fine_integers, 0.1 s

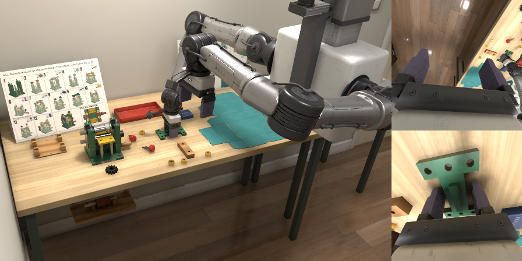R 195 -581 14, -1 -1 -100, -18 -98 1, 52. L 440 -87 463, 0 0 -100, 0 -100 0, 94. Base. Camera 1069 742 1043, -51 -67 -54, -82 57 7
19507,-58072,1367,31225,-2843,-123,5197,44024,-8710,46318,-31415,-23,1,9400,0,0,0

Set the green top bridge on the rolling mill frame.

19501,-58092,1382,31223,-2842,-121,2297,44018,-8707,46290,-31416,-23,2,9400,24,-7,1
